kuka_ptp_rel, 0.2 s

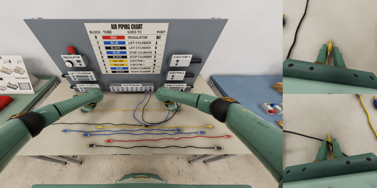R joints 70 18 -95 62 91 -126 7, 526 -267 821, 0 -67 -74, -100 0 -1, 17. L joints 60 35 -77 67 71 -119 -13, 520 414 816, 0 68 -74, 100 0 0, 21. Torso joints 350. Base. Head 0 47. Camera 140 0 1386, 68 0 -73, 0 -100 0

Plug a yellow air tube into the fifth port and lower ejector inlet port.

R: PTP_REL {A1 -0.02, A2 0.05, A3 -0.05, A4 0.18, A5 -0.07, A6 -0.01, A7 0.19}
R: GRIP(16.2)
L: PTP_REL {A1 -0.03, A2 -0.09, A3 -0.04, A4 -0.05, A5 -0.07, A6 -0.07, A7 0.16}
L: GRIP(21.0)
